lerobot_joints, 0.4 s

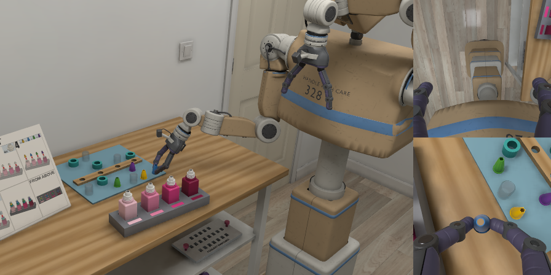R joints 7 -11 36 105 23 -70 55, 387 -485 90, 48 -27 -84, -48 -88 1, 17, tips 0 -18 146, 0 16 146. L joints 153 -6 -108 88 -63 64 -80, 283 19 509, 0 0 -100, 0 -100 0, 126, tips 0 75 146, 0 -74 147. Torso joints 685. Base. Camera 1399 675 973, -66 -61 -44, -70 71 7
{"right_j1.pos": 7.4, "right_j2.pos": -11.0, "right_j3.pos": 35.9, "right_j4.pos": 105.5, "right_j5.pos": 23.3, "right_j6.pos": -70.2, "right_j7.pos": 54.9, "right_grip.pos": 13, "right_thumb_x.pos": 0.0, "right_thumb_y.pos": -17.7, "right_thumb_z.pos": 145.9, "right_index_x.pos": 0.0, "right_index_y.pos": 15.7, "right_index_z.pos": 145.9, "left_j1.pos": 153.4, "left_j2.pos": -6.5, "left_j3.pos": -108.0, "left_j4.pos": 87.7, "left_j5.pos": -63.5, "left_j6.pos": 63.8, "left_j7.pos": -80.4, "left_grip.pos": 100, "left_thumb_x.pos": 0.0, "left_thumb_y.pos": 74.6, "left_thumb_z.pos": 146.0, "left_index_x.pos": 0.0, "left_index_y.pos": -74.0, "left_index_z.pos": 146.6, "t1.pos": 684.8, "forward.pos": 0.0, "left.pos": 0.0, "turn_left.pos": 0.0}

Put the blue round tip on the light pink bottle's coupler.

{"right_j1.pos": 8.1, "right_j2.pos": -1.3, "right_j3.pos": 12.2, "right_j4.pos": 106.4, "right_j5.pos": 33.6, "right_j6.pos": -79.4, "right_j7.pos": 60.1, "right_grip.pos": 1, "right_thumb_x.pos": 0.0, "right_thumb_y.pos": -9.1, "right_thumb_z.pos": 142.9, "right_index_x.pos": 0.0, "right_index_y.pos": 4.5, "right_index_z.pos": 142.3, "left_j1.pos": 153.4, "left_j2.pos": -6.4, "left_j3.pos": -108.0, "left_j4.pos": 87.7, "left_j5.pos": -63.5, "left_j6.pos": 63.7, "left_j7.pos": -80.4, "left_grip.pos": 100, "left_thumb_x.pos": 0.0, "left_thumb_y.pos": 74.6, "left_thumb_z.pos": 146.0, "left_index_x.pos": 0.0, "left_index_y.pos": -74.0, "left_index_z.pos": 146.6, "t1.pos": 684.9, "forward.pos": -0.2, "left.pos": 0.0, "turn_left.pos": 0.0}
